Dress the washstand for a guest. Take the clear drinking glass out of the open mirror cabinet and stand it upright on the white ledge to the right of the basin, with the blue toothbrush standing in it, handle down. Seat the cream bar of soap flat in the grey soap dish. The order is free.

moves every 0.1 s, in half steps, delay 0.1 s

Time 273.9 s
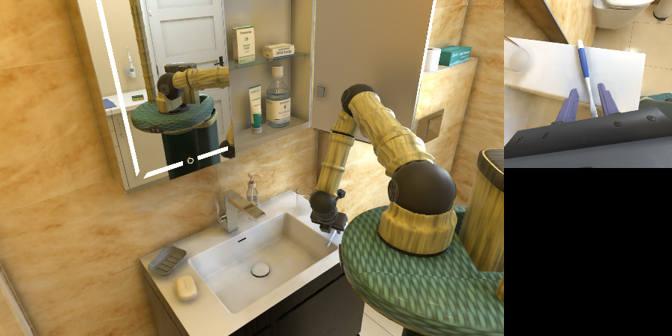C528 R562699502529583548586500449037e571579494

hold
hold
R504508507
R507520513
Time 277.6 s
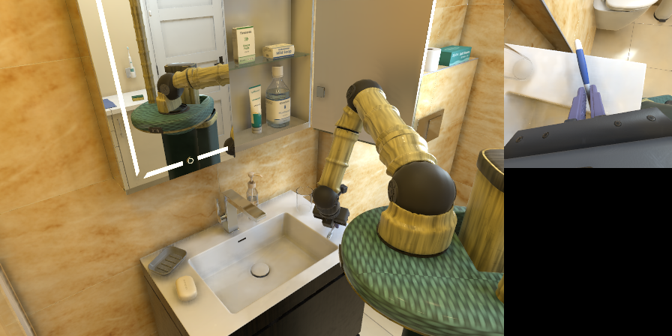C528 R565696506529583548586499450009e575576493

R502470516491480482500
R503462520488476478500
R505458521488474476500e469452483
R504458524489472474500e469456483
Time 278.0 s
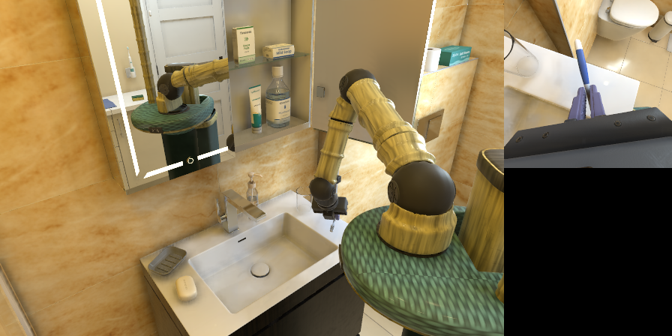C528 R565688510534581547592481467009e567565490

R504458524489472474500
R502458524487474474500
R501460522487474474500
R501462520489474474500
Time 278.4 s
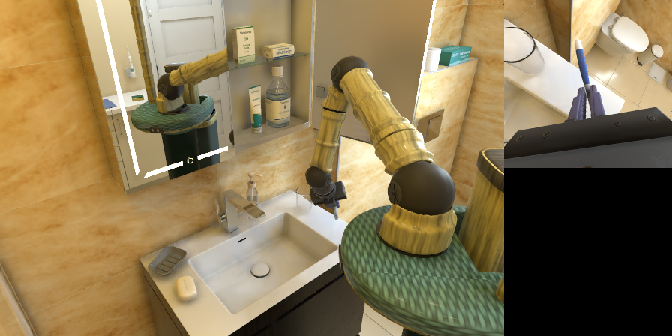C528 R566679515539579548592461488009e560556486

R503464520489472474500
R501464520487472474500
R501466520487474474500e480478484
R501468520489474474500
